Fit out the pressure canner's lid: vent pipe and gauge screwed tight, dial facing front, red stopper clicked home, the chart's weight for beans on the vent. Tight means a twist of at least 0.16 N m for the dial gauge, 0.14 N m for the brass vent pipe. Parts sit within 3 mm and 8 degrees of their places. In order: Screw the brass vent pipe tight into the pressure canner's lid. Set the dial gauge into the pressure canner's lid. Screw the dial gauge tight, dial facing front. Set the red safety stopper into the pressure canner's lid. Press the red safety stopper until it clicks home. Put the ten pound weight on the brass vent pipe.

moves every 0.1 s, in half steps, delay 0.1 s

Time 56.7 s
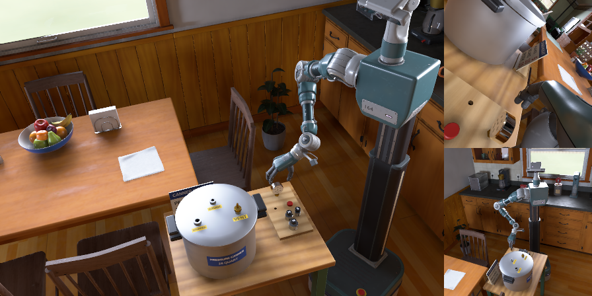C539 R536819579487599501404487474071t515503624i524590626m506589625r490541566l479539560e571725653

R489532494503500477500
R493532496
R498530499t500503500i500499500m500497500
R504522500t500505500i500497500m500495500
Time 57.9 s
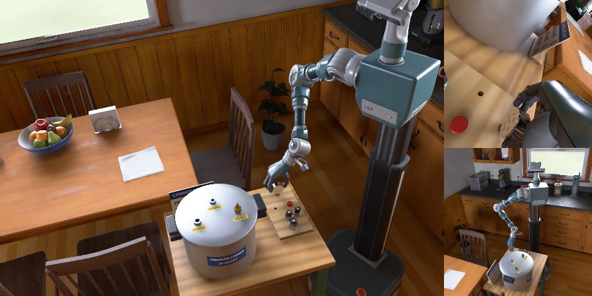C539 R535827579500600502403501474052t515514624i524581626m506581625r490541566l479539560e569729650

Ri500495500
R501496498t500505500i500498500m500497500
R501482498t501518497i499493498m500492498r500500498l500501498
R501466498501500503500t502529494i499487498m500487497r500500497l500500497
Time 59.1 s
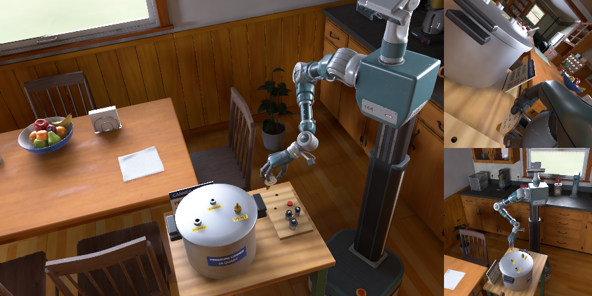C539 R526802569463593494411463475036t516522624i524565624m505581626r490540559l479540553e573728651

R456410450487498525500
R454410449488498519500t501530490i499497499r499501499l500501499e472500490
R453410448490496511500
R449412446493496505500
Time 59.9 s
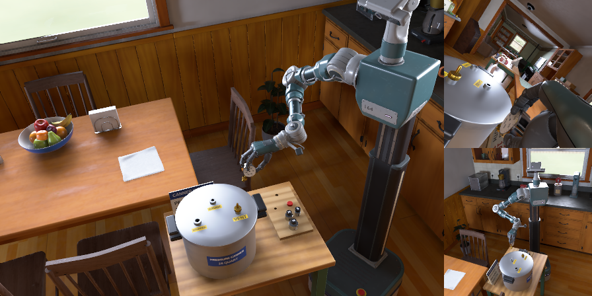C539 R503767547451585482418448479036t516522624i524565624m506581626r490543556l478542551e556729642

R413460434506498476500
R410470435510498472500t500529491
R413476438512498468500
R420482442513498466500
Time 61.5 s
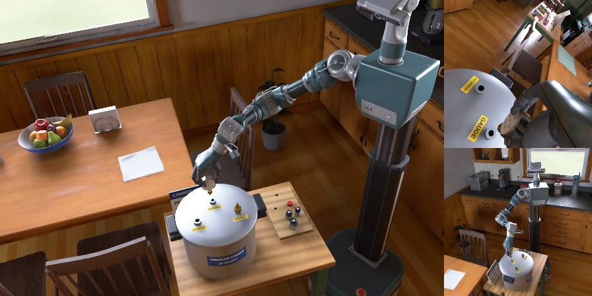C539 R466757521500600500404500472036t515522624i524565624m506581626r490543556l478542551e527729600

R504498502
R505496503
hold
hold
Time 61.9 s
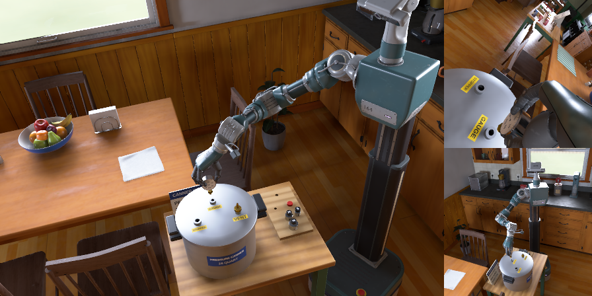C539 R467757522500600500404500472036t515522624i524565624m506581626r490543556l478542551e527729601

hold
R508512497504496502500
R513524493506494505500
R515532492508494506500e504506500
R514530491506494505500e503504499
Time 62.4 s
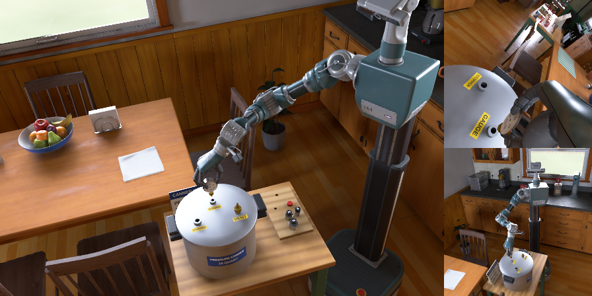C539 R468761521497600504405499469036t515522624i524565624m506581626r490543556l478542551e528730601

R509526496
R505520498t501530490m500474491
R502514501
R503510499
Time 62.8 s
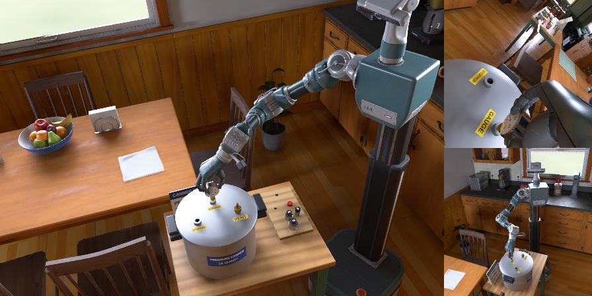C539 R469766520496600505406498467036t515522624i524565624m506581626r490543556l478542551e529731601

R504506500
hold
R504502502
hold
R504502502502502501500
R503502499502514501500
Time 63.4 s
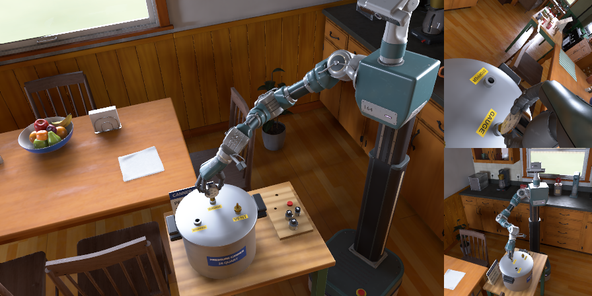C539 R469767520496600505406498467036t515522624i524566624m506582626r490543556l478542551e529732601

R503502499500528500500
R501502498500536500500
R500502500500538500500
R502502501500538500500
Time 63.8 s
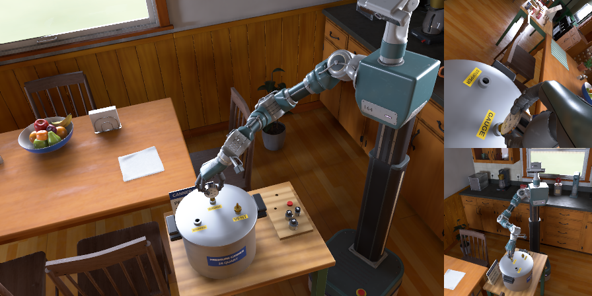C539 R468767520496600506401497486036t514522624i524566624m506582626r490543556l478542551e530734594

R502502501500538500500
R500502500500538500500t502529491i499498500m499474492
R502502501500538500500m499473491
R502502501500538500500
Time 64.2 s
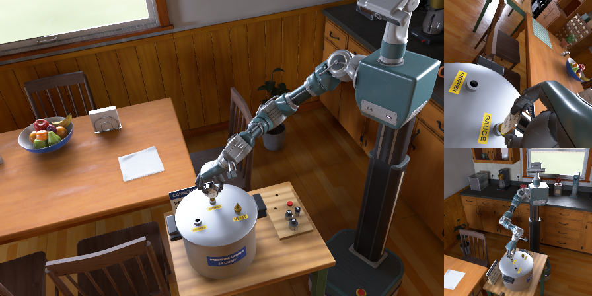C539 R468767519498600506401497512036t515523624i524566625m506582626r490543556l478542551e530736587

R501502503500538500500
R501502503500538500500
R502502501501538498500
R501502503501538498500e497492458
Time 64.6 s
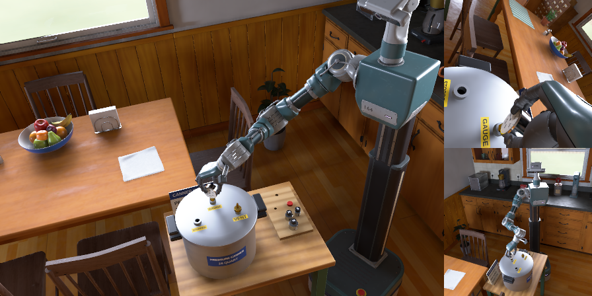C539 R467767519499600505407497537036t515522624i524566625m506582626r490543556l478542551e531736578

R501504503500536500500t500522494i499498500m500479494
R504504502502524501500t500508499i500499500m500492499
R504502502502512501500t500499500i500501500m500501500
R504502502500506500500t500499500i500502500m500501500
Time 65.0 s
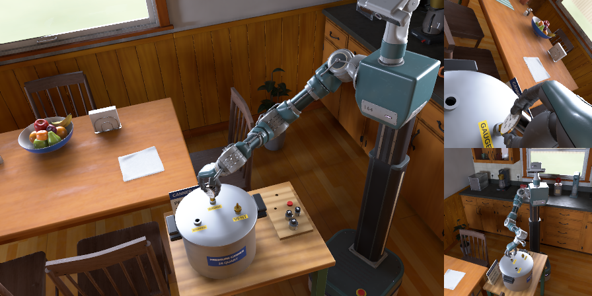C539 R467767519500600506417497555038t515522624i524566625m505582626r490543556l478542551e531735573

R504504502500506500500t500499500i500503500m500501500
Rt500498500i500503500m500502500
R504500502500504500500t500493500i500509500m500505500r500499501l500499501
R500498504t500486499i500519500m501511499r500497503
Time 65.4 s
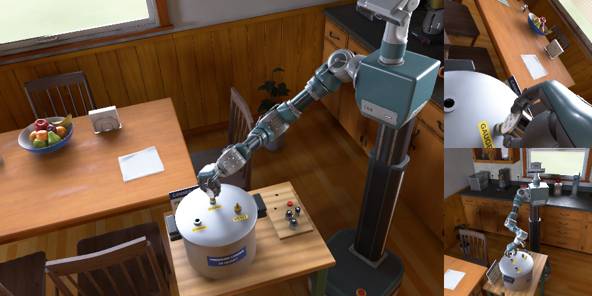C539 R467767519500600506418497558043t515519624i524569625m505585626r490543556l478542551e531735572

R493496505497504501500t500484500i499526500m501513500r500498506l501498505
R481496497497506501500t500490500i498524498m501508499l501499503
R472498490496506503500i499508500m500501500r500500503l501499506
R463498497496504503500i500497501m500497500r500500502
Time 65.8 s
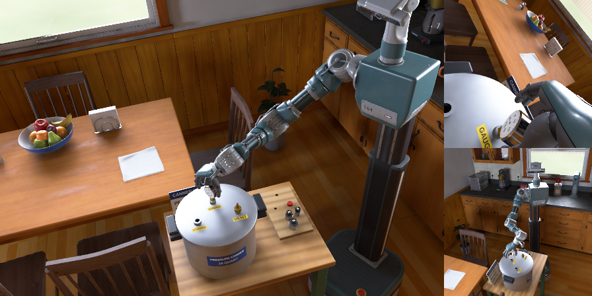C539 R464767519500600504420498561078t515504624i523597624m506597625r490540562l478540555e530734570

R458498512496504503500i501493501m500496500r500500502l500499504
R460498529496504503500m500496500r500500502
R469498542i500498500m500496500r500500502
R485498551497496501500r500500502
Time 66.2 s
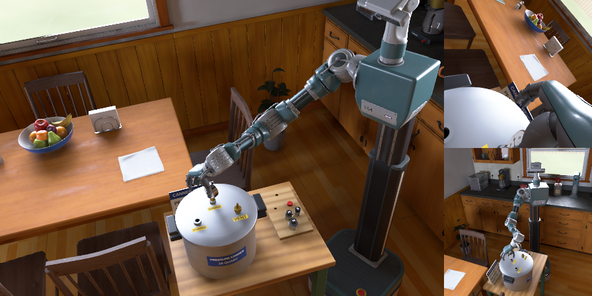C539 R455767522499600502422498563073t515503624i524591625m506593625r490540564l478539559e528731571

R499498549498490499500
R515498540500482500500
R534500529502474501500t493501500e506514566
R549504505502470501500t490498500
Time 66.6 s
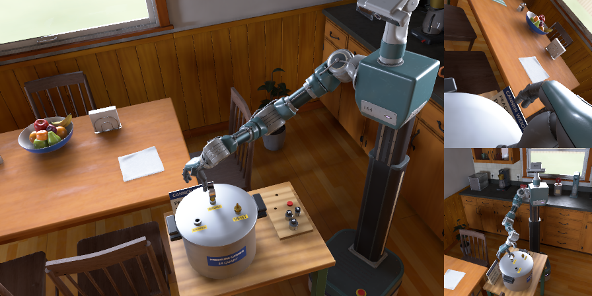C539 R454767531499600501417499556068t523507625i524590625m506591625r490540566l478539559e528733583

R554506479500468500500t490494499
R537502451500470500500t495494499
R512500438502470501500t499494499
R485500442502470501500t502495500
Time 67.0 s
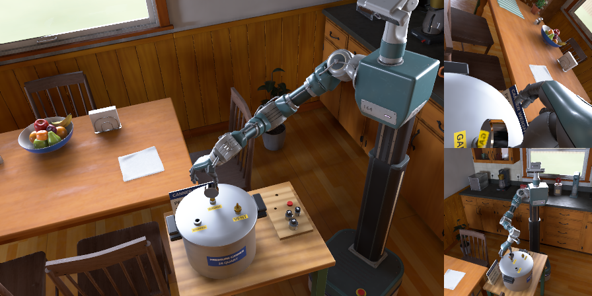C539 R462767527499600501407499537071t509504624i524590625m506591625r490540566l478539559e530735585

R467500456500472500500t504497500
R456498481500472500500t506500501
R453498503500472500500t506503501
R468498526500472500500t504505501
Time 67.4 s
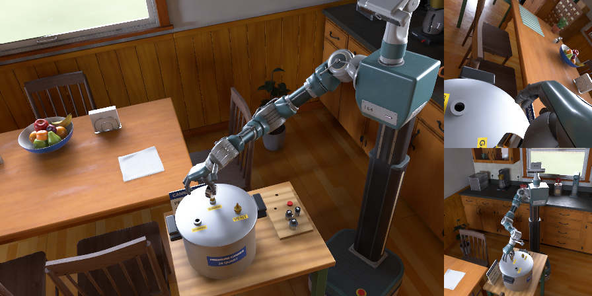C539 R455768518499600502401499517079t514496624i524590625m506591625r490540566l478539559e527732582

R487498538499474502500t500508501
R514500541499472502500t496508500
R538502536502470501500t491504500
R555508511503470499500t488496499
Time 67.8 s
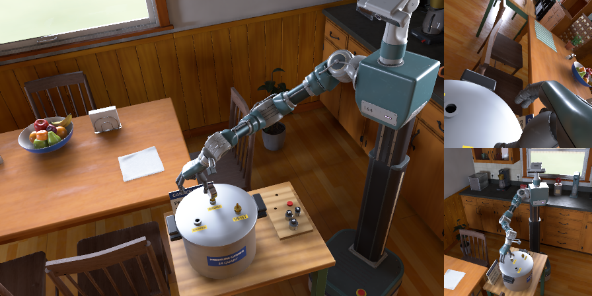C539 R452766524499600500400499498063t524512625i524590625m506591625r490540566l478539559e527731593

R561508482500470500500t491490499e507504529
R543500452500470500500t496492499
R520500440502470501500t499493499
R492500442500472500500t502495500
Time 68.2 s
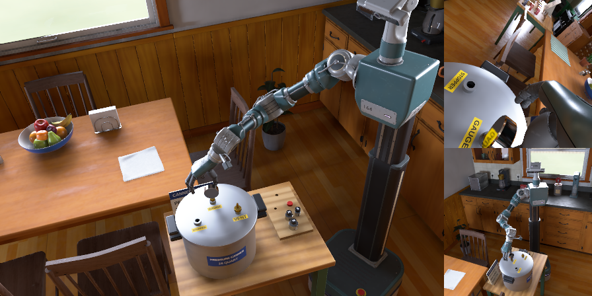C539 R461768520499600501403499477072t509504624i524590625m506591625r490540566l478539559e528732595

R473498457500472500500t505498501
R460496481499472502500t506502501
R460498504499472502500t504505501
R472498528500474500500t501507501
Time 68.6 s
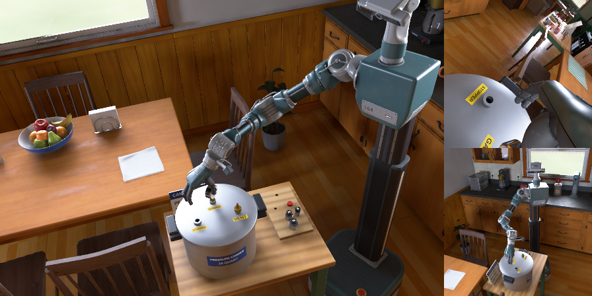C539 R456768511499600501410500457079t517496624i524590625m506591625r490540566l478539559e526729590

R491500543500472500500t497507500
R518502548502472501500t493504500
R541508542502470501500t490497499
R559510517503470499500t491488499
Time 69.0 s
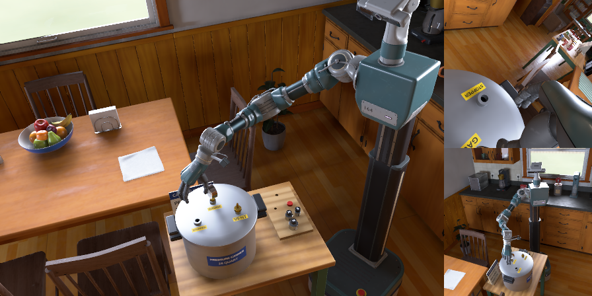C539 R454767517499600501420500440058t517517625i524590625m506591625r490540566l478539559e526727599

R564504486500470500500t497486499
R549500458500472500500t500490499
R527500444500472500500t503494500
R504500448500472500500t505498500
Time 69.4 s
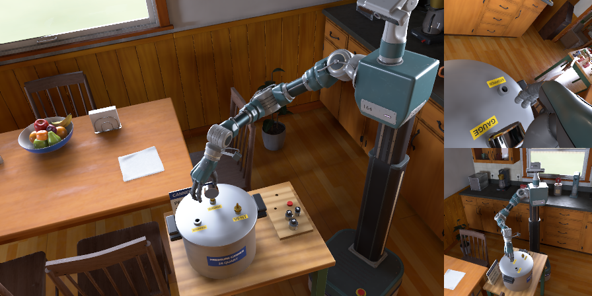C539 R465768514499600502434500425076t509499623i524590625m506591625r490540566l478539559e526728599

R491498461500472500500t505501501
R486498479500478500500t503504501
R491496491497484501500t501505501
R517498507500492500500t499507501
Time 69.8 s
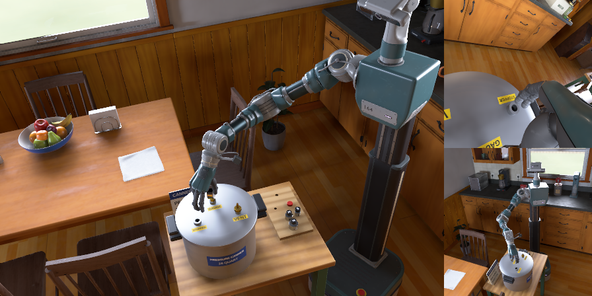C539 R463768506499600502449501414078t517497624i524590625m506591625r490540566l478539559e524727592

R541498521t498507500
R551500536
R541498546t499501500
R520498551
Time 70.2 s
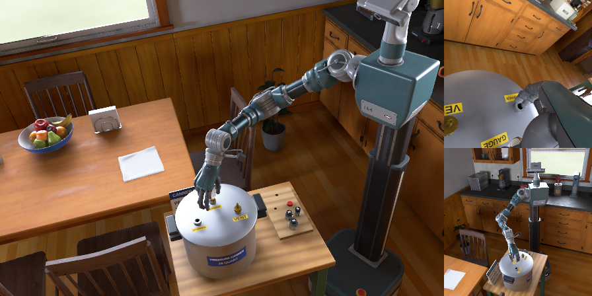C539 R470768512499600502451501413071t515505624i524590625m506591625r490540566l478539559e527728603

R499500549
R485500537t500499500
R479498523
R488498510
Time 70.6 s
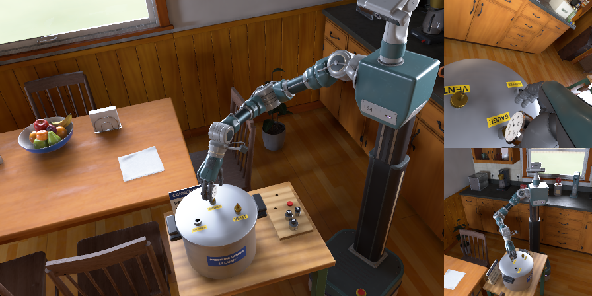C539 R469768521499600501451501413072t515504624i524590625m506591625r490540566l478539559e528726608

hold
hold
hold
hold
R500502500499494502500t500505500i500495500m500495500
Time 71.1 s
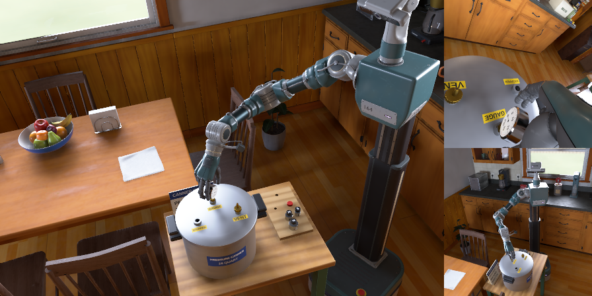C539 R468768521499600502451501413072t515503624i524590625m506591625r490540566l478539559e527726608

R500504500499488502500
R500504500499486502500i500495500m500495500
R501504498500488500500t500504500i500495500m500495500
Rt500504500i500495500m500495500
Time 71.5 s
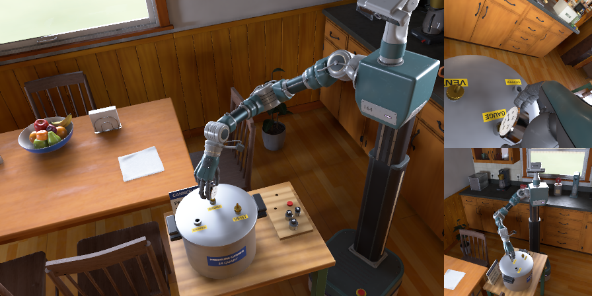C539 R467769522498600501457500410062t515508624i524585625m506585625r490540566l478539559e527726608

R503500499500498500500t500504500i500495500m500495500
Rt500504500i500495500m500495500
Rt500504500i500495500m500495500
Rt500504500i501500500m500500499
Rt500501500i500499500m500499499
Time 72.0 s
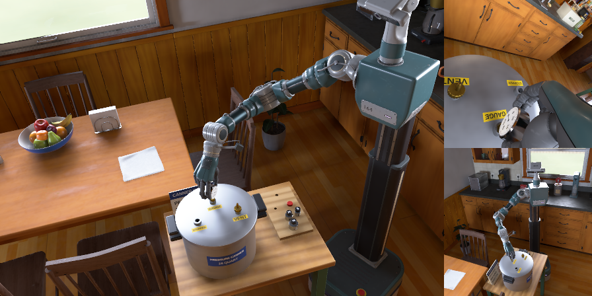C539 R467770521499600501459500409051t515514624i524579625m506581625r490540566l478539559e527726607

Rt501513498i499493499m500492498r500500499l501500499
Rt502526495i498486498m500485497r500500497l501500497
R504498500500502500500t503535491i498481497m499481495e498494504
R504498500500514500500r500500497l501500497
R504500502499530502500t503535490i499480496m499480495r500500497l501501497
R504500502499546502500
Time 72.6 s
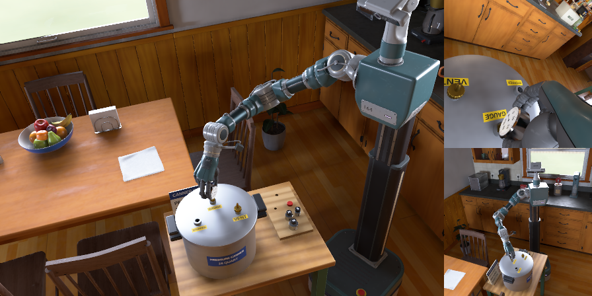C539 R467770521499600501453500412047t515516624i523578625m506579625r490540562l479539556e527725609

R504500502500558500500r500500497l500500498
R504500502500564500500r500501497l500500498
R504500502500566500500
R504500502500566500500
